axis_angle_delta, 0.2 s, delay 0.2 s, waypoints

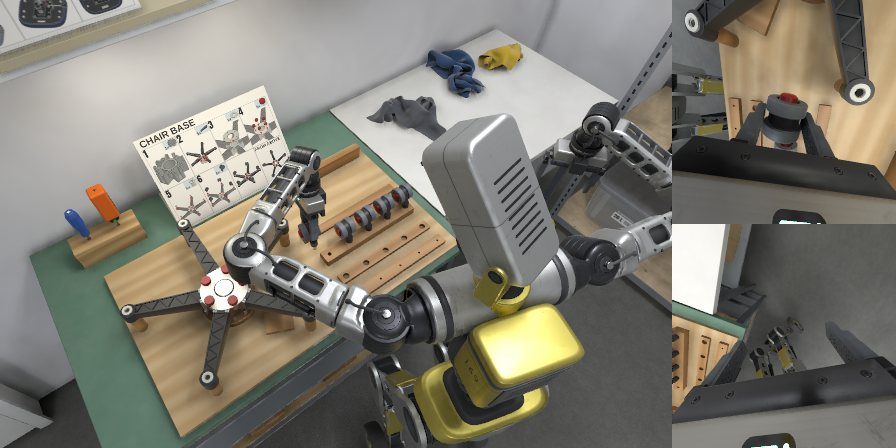R 300 -380 257, 0 0 -100, -57 -82 0, 110. L 427 264 164, -28 8 -96, 95 14 -27, 49. Base. Camera -231 401 1124, 55 -18 -81, -31 -95 -1

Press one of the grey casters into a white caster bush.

right position: 0.0 0.0 0.0
left position: -1.4 10.9 3.6; rotation: -0.13 -0.14 -0.98 23.3; gripper: 3.9
base: 0.0 0.0 0.0
